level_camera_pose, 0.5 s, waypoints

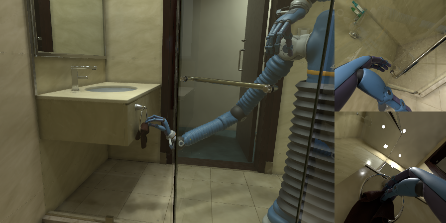R -109 358 1331, -98 -16 -8, 16 -99 2, 3, tips 14 27 145, 23 44 144, 6 46 142, -10 42 137. L 403 -42 846, 0 100 0, 81 0 58, 116, tips 15 27 139, 23 -111 142, 6 -111 142, -10 -112 137. Camera 976, 1 21 98, 100 -2 0
R473589583402484492516401502003t500500500i500500500m500500500r500500500 L601490461500600500581500558116t500500500i500500500m500500500r500500500

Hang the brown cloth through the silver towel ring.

R470592584403524510476403503000t502520499i496488494m500495498r500501500 L601490462500600500581500558116
